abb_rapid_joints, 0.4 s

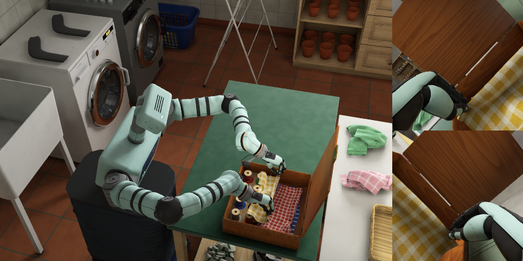R joints 127 55 -104 101 -147 69 -106, 677 -95 123, 31 0 -95, 95 0 31, 0, tips 13 37 105, 18 47 105, 4 42 106. L joints 97 52 -62 99 67 -92 98, 685 103 124, 30 0 -95, -95 -1 -30, 0, tips 12 -31 104, 19 -38 104, 4 -40 104. Torso joints 113. Base. Camera 799 -1126 1550, -26 67 -69, 95 31 -5
T_ROB_R: MoveAbsJ [127.4,55.1,-104.2,100.8,-146.8,68.6,-106.3], vmax, fine, tool0;
T_ROB_R: g_MoveTo 0.0;
T_ROB_R: Set_thumb [13.4,37.2,105.1];
T_ROB_R: Set_index [17.7,47.1,104.8];
T_ROB_R: Set_middle [4.2,41.6,106.0];
T_ROB_L: MoveAbsJ [97.2,52.2,-62.0,98.9,67.5,-92.2,97.9], vmax, fine, tool0;
T_ROB_L: g_MoveTo 0.0;
T_ROB_L: Set_thumb [12.1,-31.1,104.0];
T_ROB_L: Set_index [18.6,-38.1,104.2];
T_ROB_L: Set_middle [3.9,-39.7,103.9];
Set_torso [112.8];
Set_base [0.0,0.0,0.0];

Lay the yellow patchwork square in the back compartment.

T_ROB_R: MoveAbsJ [122.3,51.8,-104.2,94.7,-152.5,64.5,-102.5], vmax, fine, tool0;
T_ROB_R: Set_thumb [15.0,58.1,96.2];
T_ROB_R: Set_index [16.9,35.9,100.1];
T_ROB_R: Set_middle [4.2,33.9,101.9];
T_ROB_L: MoveAbsJ [94.0,49.1,-62.9,92.7,58.1,-84.2,94.8], vmax, fine, tool0;
T_ROB_L: Set_thumb [14.3,-48.1,97.6];
T_ROB_L: Set_index [15.4,-26.3,98.4];
T_ROB_L: Set_middle [3.7,-36.0,101.8];
